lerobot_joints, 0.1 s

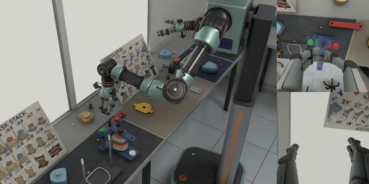R joints -30 9 138 0 -32 -89, 474 -244 1135, 97 4 -25, -7 99 -12, 126, tips 0 -75 146, 12 74 147, -12 74 147. L joints 12 48 91 45 -103 81, 455 504 1024, -1 5 -100, -16 -99 -5, 12, tips 0 14 144, 12 -15 145, -12 -15 146. Torso joints 867. Base. Camera -176 1540 2019, 34 -73 -59, -91 -42 0
{"right_j1.pos": -30.1, "right_j2.pos": 8.6, "right_j3.pos": 137.8, "right_j4.pos": -0.4, "right_j5.pos": -31.7, "right_j6.pos": -89.0, "right_grip.pos": 100, "right_thumb_x.pos": 0.0, "right_thumb_y.pos": -74.9, "right_thumb_z.pos": 145.6, "right_index_x.pos": 11.5, "right_index_y.pos": 73.7, "right_index_z.pos": 146.7, "right_middle_x.pos": -11.5, "right_middle_y.pos": 73.7, "right_middle_z.pos": 146.7, "left_j1.pos": 11.6, "left_j2.pos": 47.5, "left_j3.pos": 91.2, "left_j4.pos": 44.6, "left_j5.pos": -102.9, "left_j6.pos": 81.2, "left_grip.pos": 10, "left_thumb_x.pos": 0.0, "left_thumb_y.pos": 14.1, "left_thumb_z.pos": 143.7, "left_index_x.pos": 11.5, "left_index_y.pos": -15.0, "left_index_z.pos": 145.4, "left_middle_x.pos": -11.5, "left_middle_y.pos": -15.1, "left_middle_z.pos": 145.5, "t1.pos": 867.3, "forward.pos": 0.0, "left.pos": 0.0, "turn_left.pos": 0.0}

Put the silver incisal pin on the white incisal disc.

{"right_j1.pos": -30.0, "right_j2.pos": 8.6, "right_j3.pos": 137.7, "right_j4.pos": -0.4, "right_j5.pos": -31.8, "right_j6.pos": -89.0, "right_grip.pos": 100, "right_thumb_x.pos": 0.0, "right_thumb_y.pos": -74.9, "right_thumb_z.pos": 145.6, "right_index_x.pos": 11.5, "right_index_y.pos": 73.6, "right_index_z.pos": 146.8, "right_middle_x.pos": -11.5, "right_middle_y.pos": 73.6, "right_middle_z.pos": 146.8, "left_j1.pos": 12.1, "left_j2.pos": 48.1, "left_j3.pos": 91.3, "left_j4.pos": 45.6, "left_j5.pos": -103.5, "left_j6.pos": 91.4, "left_grip.pos": 11, "left_thumb_x.pos": 0.0, "left_thumb_y.pos": 16.4, "left_thumb_z.pos": 144.9, "left_index_x.pos": 11.5, "left_index_y.pos": -16.2, "left_index_z.pos": 146.3, "left_middle_x.pos": -11.5, "left_middle_y.pos": -16.0, "left_middle_z.pos": 146.3, "t1.pos": 867.3, "forward.pos": 0.1, "left.pos": 0.0, "turn_left.pos": 0.0}
